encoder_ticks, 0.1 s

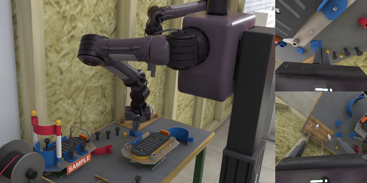R joints 119 56 -122 109 -77 12 100, 467 -271 279, 0 -1 -100, -65 76 -1, 95. L joints 85 13 -124 105 -40 -26 -56, 392 -32 78, 22 -27 -94, 76 65 0, 2. Torso joints 782. Base. Camera -336 1147 760, 49 -80 -34, -84 -54 5
3402,2681,662,3292,1169,2184,3190,95,3016,2198,639,3246,1593,1750,1411,2,782,0,0,2048

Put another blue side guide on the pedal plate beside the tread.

3402,2681,662,3292,1168,2184,3191,95,3080,2226,680,3331,1523,1774,1454,0,782,0,0,2048
